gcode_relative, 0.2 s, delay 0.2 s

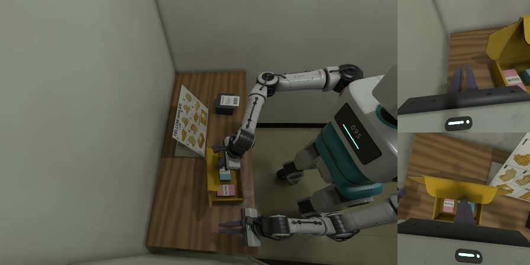R 610 -53 194, 34 -5 -94, -14 -99 0, 0. L 650 197 120, 74 -13 -66, -18 -98 0, 12. Base. Camera 660 260 1061, 2 -51 -86, -98 15 -11

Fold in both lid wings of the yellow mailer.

T1 G91 G1 X-7.3 Y0.5 Z8.8
T2 G91 G1 X35.1 Y-14.2 Z7.7 A-0.5 B-1.6 C-0.7 S64.7
